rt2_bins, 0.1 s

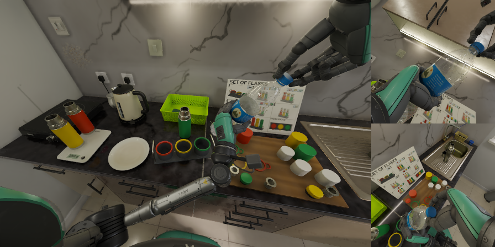R 407 -162 446, 25 38 -89, 22 -92 -33, 28, tips 14 25 125, 24 68 126, 6 68 126, -10 43 56, -22 42 51. L 461 -116 302, 77 -64 0, -53 -64 -56, 38, tips 19 -21 123, 20 -78 124, 4 -70 128, -13 -72 121, -28 -77 109. Base. Head 10 40. Camera 99 14 552, 73 13 -67, 17 -99 -1

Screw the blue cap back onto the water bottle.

0 128 128 128 120 117 157 161 128 126 128 128 130 128 128 130 128 128 128 129 128 128 130 128 128 128 128 128 128 193 128 128 128 128 128 128 128 128 128 128 128 128 128 128 128 128 128 128 128 128
